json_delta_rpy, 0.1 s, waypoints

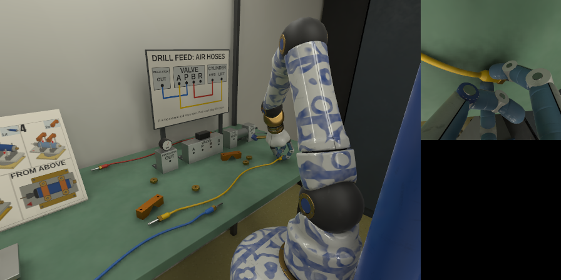R 393 -359 864, 1 -40 -92, -1 -92 40, 18, tips 0 29 102, 11 0 142, -12 1 142. Base. Camera -73 411 1277, 72 -59 -36, -64 -77 -1

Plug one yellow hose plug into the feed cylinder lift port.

{"arm": {"position": {"x": -0.9, "y": -13.4, "z": 31.8}, "rotation": {"roll": -0.4, "pitch": -0.3, "yaw": 7.5}, "grip": 0.10, "thumb": {"thumb_x": 0.0, "thumb_y": -0.1, "thumb_z": 0.0}, "index": {"index_x": -20.0, "index_y": -2.1, "index_z": -12.0}, "middle": {"middle_x": 20.0, "middle_y": -2.1, "middle_z": -12.0}}, "base": {"forward": 0.0, "left": -0.1, "turn_left": -0.1}}
